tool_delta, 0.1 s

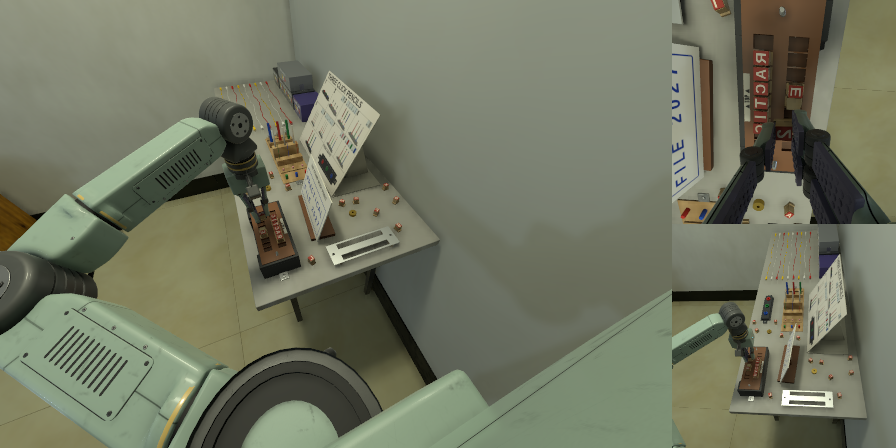R -199 448 442, 1 100 3, -90 2 -43, 15. Base. Camera 1345, 0 75 66, 100 0 0

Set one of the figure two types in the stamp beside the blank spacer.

R499508506499500506485 B500500500
